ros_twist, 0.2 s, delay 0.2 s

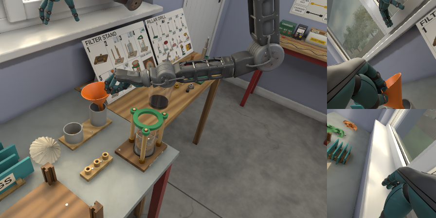R 459 -209 1136, 0 0 -100, 100 0 0, 96, tips 15 -12 123, 21 106 124, 4 106 125, -13 107 122. L 385 61 957, 48 -30 -82, -69 45 -57, 0, tips 15 -39 124, 24 -53 125, 7 -53 125, -10 -43 56. Base. Camera 714 735 1489, -53 -58 -62, -80 58 14

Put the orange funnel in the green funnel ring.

right_twist: {linear: {x: 0.000, y: 0.000, z: 0.000}, angular: {x: 0.00, y: 0.00, z: 0.00}}
right_gripper: {position: 0.096}
right_thumb: {thumb_x: 0.000, thumb_y: 0.000, thumb_z: 0.000}
right_index: {index_x: 0.000, index_y: 0.000, index_z: 0.000}
right_middle: {middle_x: 0.000, middle_y: 0.000, middle_z: 0.000}
right_ring: {ring_x: 0.000, ring_y: 0.000, ring_z: 0.000}
left_twist: {linear: {x: -0.001, y: 0.000, z: 0.035}, angular: {x: 0.00, y: 0.00, z: 0.00}}
left_gripper: {position: 0.000}
left_thumb: {thumb_x: 0.000, thumb_y: 0.000, thumb_z: 0.000}
left_index: {index_x: 0.000, index_y: 0.000, index_z: 0.000}
left_middle: {middle_x: 0.000, middle_y: 0.000, middle_z: 0.000}
left_ring: {ring_x: 0.000, ring_y: 0.000, ring_z: 0.000}
cmd_vel: {linear: {x: 0.000, y: 0.000}, angular: {z: 0.00}}
